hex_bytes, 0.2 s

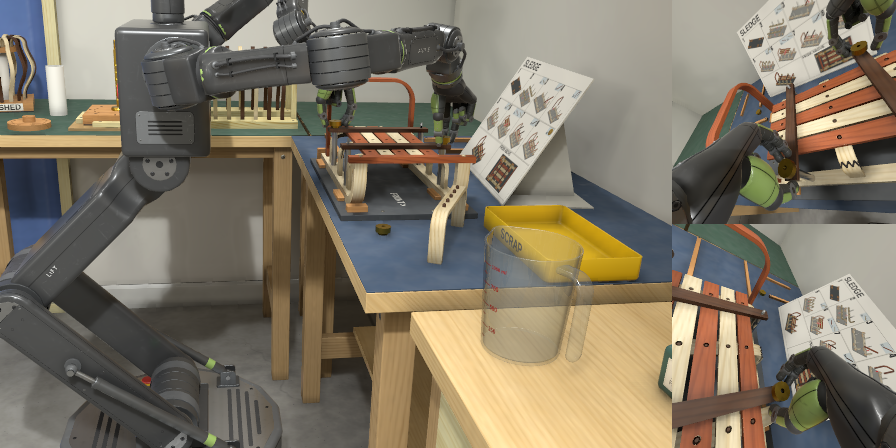R 233 294 1424, 0 100 -1, 47 1 88, 33, tips 15 23 124, 24 71 126, 7 71 126, -10 41 62, -22 40 56. L 9 292 1556, 0 100 1, -85 0 -53, 33, tips 14 -23 124, 24 -71 125, 6 -71 125, -10 -41 63, -22 -40 57. Base. Camera 1264, 1 33 95, 100 -4 0

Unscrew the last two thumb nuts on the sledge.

8088027FA80180CBD5A7180080080080080080080080080080180280F7FF7F98117FB7FD7FF7F5800BCBA808008008008008008008008008008017FD810800800800800800800
